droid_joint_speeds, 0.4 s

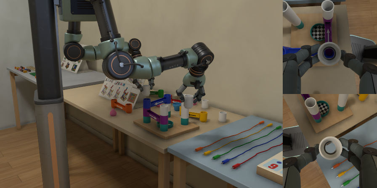R joints 3 12 97 42 -93 13, 449 -189 223, 7 50 -86, 99 -14 0, 32, tips 0 -24 145, 12 24 147, -12 25 146. L joints -14 1 111 30 -90 15, 365 126 204, 11 -49 -87, -98 -22 0, 32, tips 0 25 145, 12 -25 146, -12 -24 146. Torso joints 886. Base. Camera -111 -1244 566, 30 92 -26, 95 -32 -1

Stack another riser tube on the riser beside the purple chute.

[0.00, 0.01, 0.00, 0.01, 0.00, 0.00, 0.86, 0.000, 0.000, 0.000, 0.000, 0.000, 0.000, 0.000, 0.000, 0.000, 0.01, -0.07, -0.15, -0.08, 0.11, -0.09, 0.86, 0.000, 0.000, 0.000, 0.000, 0.000, 0.000, 0.000, 0.000, 0.000, 0.000, 0.000, 0.000, 0.000]
